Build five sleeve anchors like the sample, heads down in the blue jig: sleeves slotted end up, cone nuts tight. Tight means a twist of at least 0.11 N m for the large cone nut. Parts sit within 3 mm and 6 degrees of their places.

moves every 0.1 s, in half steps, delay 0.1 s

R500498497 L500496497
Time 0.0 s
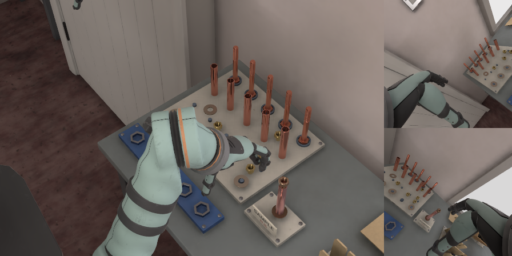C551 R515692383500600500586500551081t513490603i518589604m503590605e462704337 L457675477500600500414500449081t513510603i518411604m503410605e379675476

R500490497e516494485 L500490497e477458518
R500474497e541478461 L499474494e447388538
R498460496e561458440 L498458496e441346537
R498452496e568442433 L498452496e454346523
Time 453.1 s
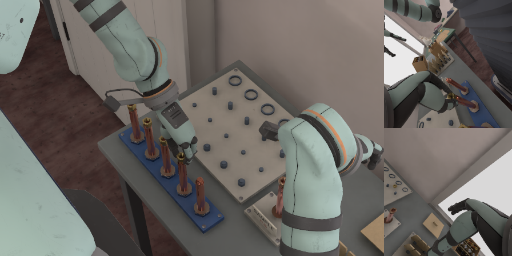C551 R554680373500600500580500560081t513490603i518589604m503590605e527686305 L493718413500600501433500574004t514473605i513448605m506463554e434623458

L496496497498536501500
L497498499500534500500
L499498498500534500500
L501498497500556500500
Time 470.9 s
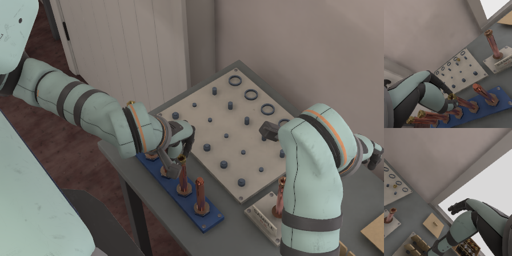C551 R554680373500600500580500560081t513490603i518589604m503590605e527686305 L493719412500600501439501421005t513474605i513449605m505463560e417679436

L499496498498530501500
L499496498498518501500t500487496i502514495m500500497
L499496498500506500500
hold
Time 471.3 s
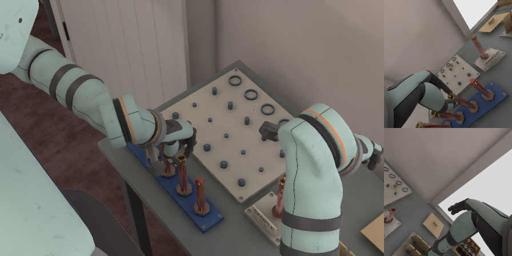C551 R554680373500600500580500560081t513490603i518589604m503590605e527686305 L493719412500600500424500435004t514473604i513449605m506463557e416672443

Lm500500498
Lt500484494i503517493m500500498
L499496498500502500500t501475489i505525488m500499498
L499496498500504500500t502472487i506528486
L499496498500510500500
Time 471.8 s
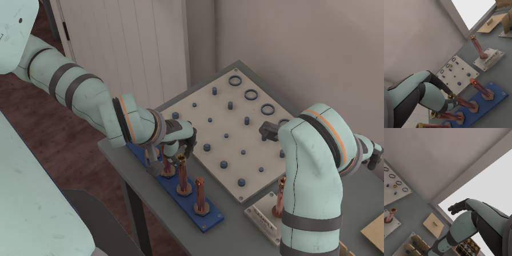C551 R554680373500600500580500560081t513490603i518589604m503590605e527686305 L493719412500600500423500436004t514473604i513449605m506463554e416671443

L498496497500518500500m500500499
L499496498500524500500
L499496498500526500500
L499496498500526500500
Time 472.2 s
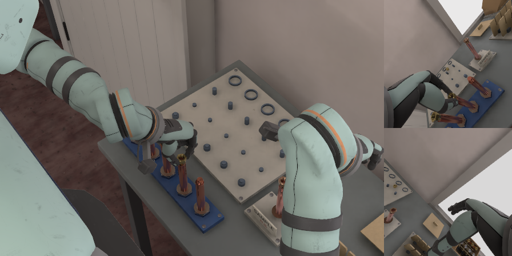C551 R554680373500600500580500560081t513490603i518589604m503590605e527686305 L493719412500600500415500447004t514472604i513449605m506462553e415668446

L499496498500526500500
L499496498500524500500
L499496498500524500500
L499496498500522500500e500472516
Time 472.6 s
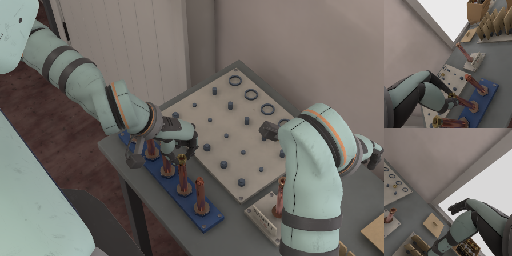C551 R554680373500600500580500560081t513490603i518589604m503590605e527686305 L493719412500600501407500464004t516472604i513449605m506462553e413663449

L499496498500520500500t499473487i506529485
L498496497498516501500
L498496497498514501500
L501496497500512500500t497473488
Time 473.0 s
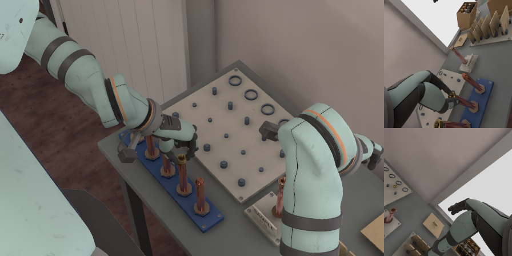C551 R554680373500600500580500560081t513490603i518589604m503590605e527686305 L493719412500600500403500478004t516472604i513449605m506462553e413658452

L499496498500508500500
L499496498500506500500
hold
L499496498500504500500
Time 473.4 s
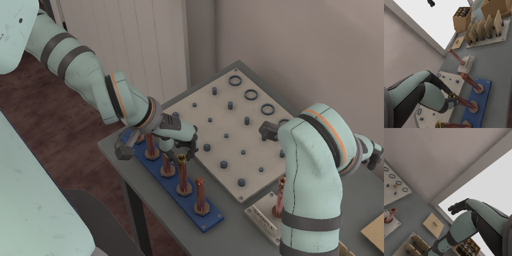C551 R554680373500600500580500560081t513490603i518589604m503590605e527686305 L493719412500600500401500483004t516472604i513449605m506462553e413656453

hold
hold
L498496497500504500500t496473487
L498496497500506500500
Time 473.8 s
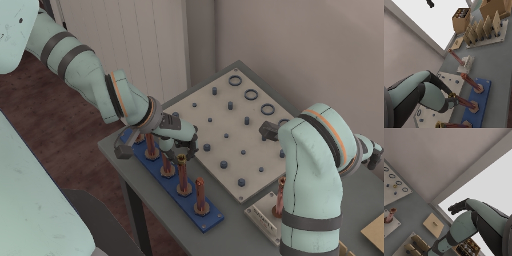C551 R554680373500600500580500560081t513490603i518589604m503590605e527686305 L493719412500600500401500485004t516472604i513449605m506462553e412656453

hold
hold
L501496497500504500500
L501496497500506500500
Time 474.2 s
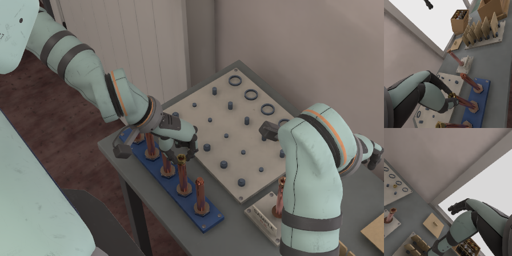C551 R554680373500600500580500560081t513490603i518589604m503590605e527686305 L493719412500600500401500487004t516472604i513449605m506462553e412655453

hold
Lt495473487
hold
hold
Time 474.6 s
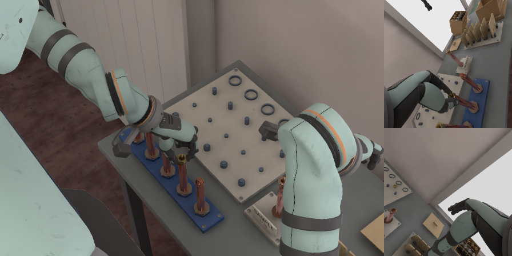C551 R554680373500600500580500560081t513490603i518589604m503590605e527686305 L493719412500600500401500489004t515472604i513449605m506462553e413655453

L499496498500504500500
hold
L499496498500504500500
hold
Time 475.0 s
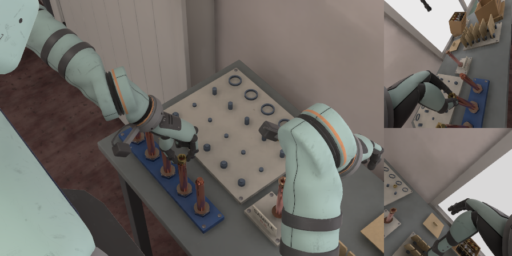C551 R554680373500600500580500560081t513490603i518589604m503590605e527686305 L493719412500600500400500490004t515472604i513449605m506462553e412654453

hold
L498496497500504500500
hold
L499496498500504500500t495474487i506530484
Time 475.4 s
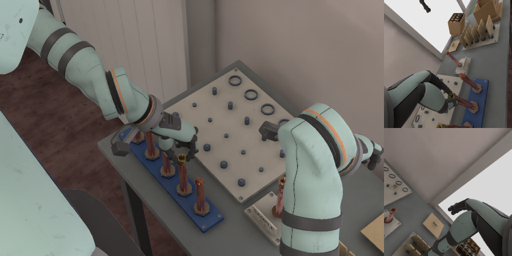C551 R554680373500600500580500560081t513490603i518589604m503590605e527686305 L493719412500600500400500492004t515472604i513449605m506462553e412654454

hold
hold
L499496498502504499500
hold
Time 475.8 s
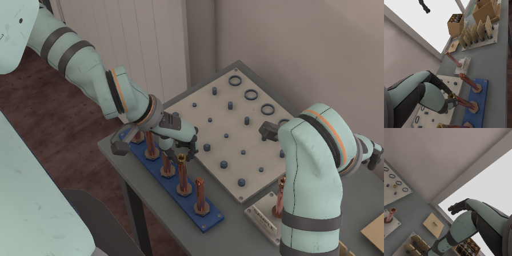C551 R554680373500600500580500560081t513490603i518589604m503590605e527686305 L493719412500600500400500494004t514472604i513449605m506462553e412653454

L499496498500504500500
hold
hold
L498496497500498500500t498480492i504524489
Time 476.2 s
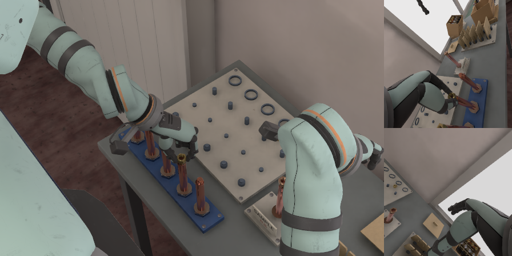C551 R554680373500600500580500560081t513490603i518589604m503590605e527686305 L493719412500600500400500495004t514472604i513449605m506462553e412653454

L498496497500496500500t498493498i501508498
L498496497500496500500t500501500i500499500
L499496498500494500500i499499500
L499496498500492500500t500502500i500499500
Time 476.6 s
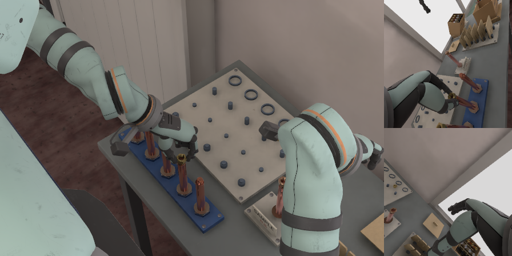C551 R554680373500600500580500560081t513490603i518589604m503590605e527686305 L493719412500600500400500492006t515474604i513447606m506462553e412654454

L501494497500492500500t499502500i500498500
L499490498500494500500t499506500i500495500m500500501
L498486497t499508500i500493500m500500502
L498486497t499505500i500495499m500501506
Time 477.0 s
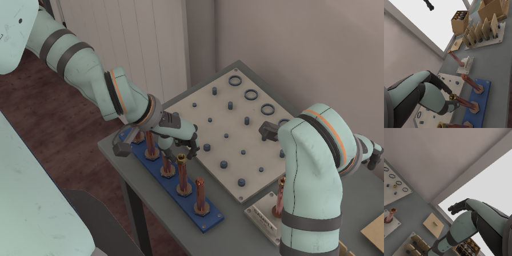C551 R554680373500600500580500560081t513490603i518589604m503590605e527686305 L493717412500600500401500487012t514477604i513444606m506462553e412655453

L499488498m500501507
Lm500501506
Lm500500505
hold
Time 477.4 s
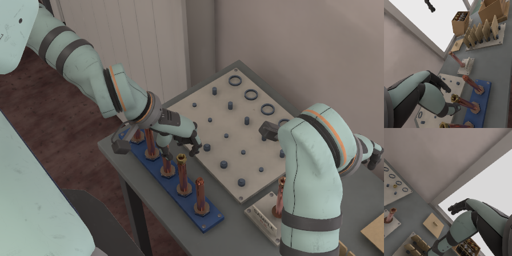C551 R554680373500600500580500560081t513490603i518589604m503590605e527686305 L493716412500600500401500487017t513481604i513440605m506464560e412654454

Lt499500500i500501500
hold
Le490520490
Le473548476
Le467562466
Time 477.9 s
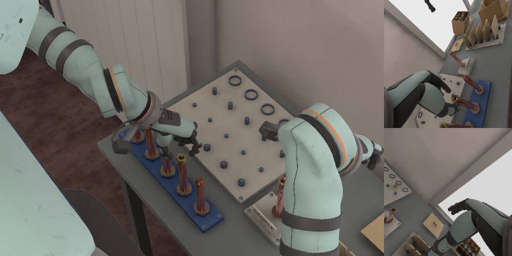C551 R554680373500600500580500560081t513490603i518589604m503590605e527686305 L493716412500600500401500487017t513481604i513441605m506464562e411655453

Le467566457
Le470566450
Le478554457
hold
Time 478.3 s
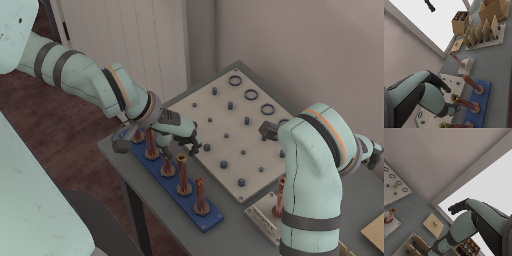C551 R554680373500600500580500560081t513490603i518589604m503590605e527686305 L493716412500600499401500487017t513481604i513441605m506464562e404669444

hold
hold
L504488500
L512478505500498500500
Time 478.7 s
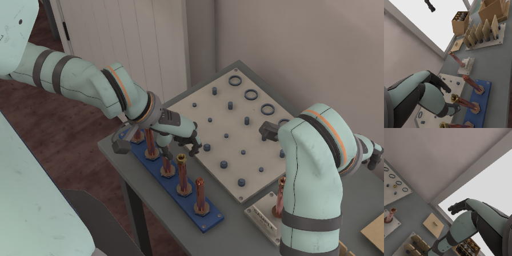C551 R554680373500600500580500560081t513490603i518589604m503590605e527686305 L493716412500600500401500487017t513481604i513441605m506464562e402672442

L531478519500486500500
L553484532500472500500
L563492538502466499500
L566502541502464499500
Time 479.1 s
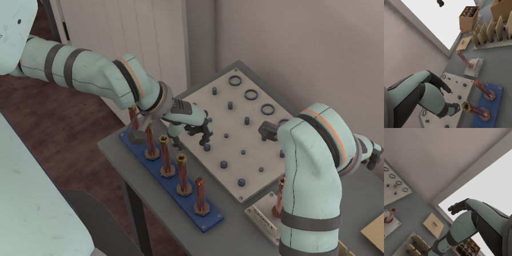C551 R554680373500600500580500560081t513490603i518589604m503590605e527686305 L500712417500600499403500476017t513481604i513441605m506464562e409673442

L566508541500464500500
L565512539502464499500
L564516540502464499500
L564520540502464499500
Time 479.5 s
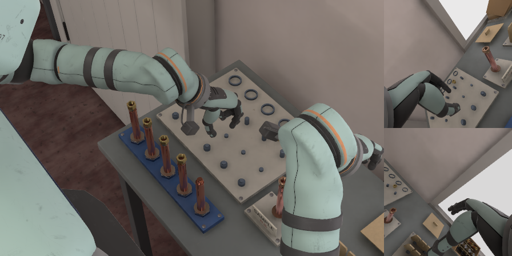C551 R554680373500600500580500560081t513490603i518589604m503590605e527686305 L514714426500600499413500451017t513481604i513441605m506464562e423677438

L564522540502464499500
L563526538502464499500
L560532537502464499500
L557536537502464499500
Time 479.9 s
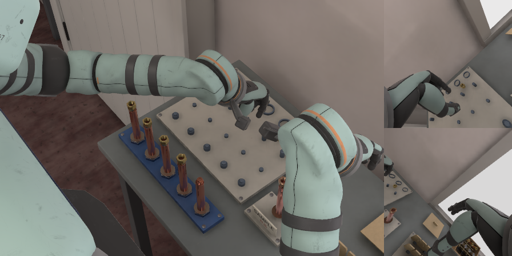C551 R554680373500600500580500560081t513490603i518589604m503590605e527686305 L528720435499600499429499430017t513481604i513441605m506464562e438679431

L554542534502464499500
L546548529503466498500
L530546520503478498500
L515538510
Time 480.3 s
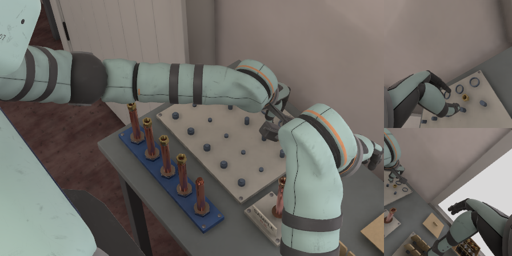C551 R554680373500600500580500560081t513490603i518589604m503590605e527686305 L540730443499600499450499413017t513481604i513441605m506464562e454676423

L505526504
L498514501
L497504499
L497500499
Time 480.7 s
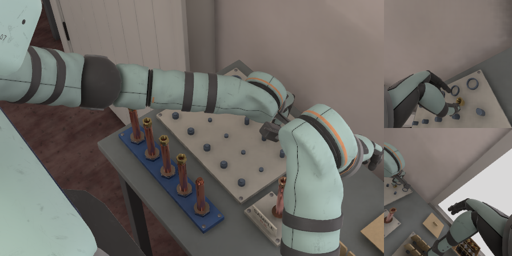C551 R554680372500600500580500560081t513490603i518589604m503590605e527686305 L543737444500600500453500412017t513481604i513441605m506464562e458675420

hold
hold
L499498498500510500500e497494511
L497500499500522500500e490494519
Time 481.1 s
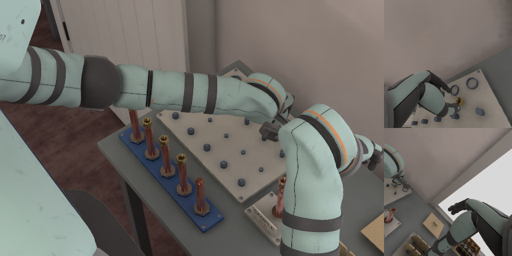C551 R554680372500600500580500560081t513490603i518589604m503590605e527686305 L543737444500600500453500412017t513481604i513441605m506464562e458675420

L496500497497528499500
L497500499497532499500
L497502499500534500500
L498504497500534500500
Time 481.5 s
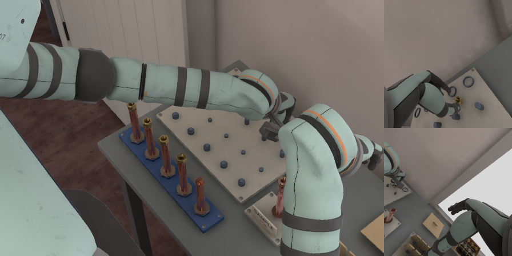C551 R554680372500600500580500560081t513490603i518589604m503590605e527686305 L543738444500600499437500423017t513481604i513441605m506464562e455674424

L498512497498528501500
L499518498498520501500
L498518501
L497514499
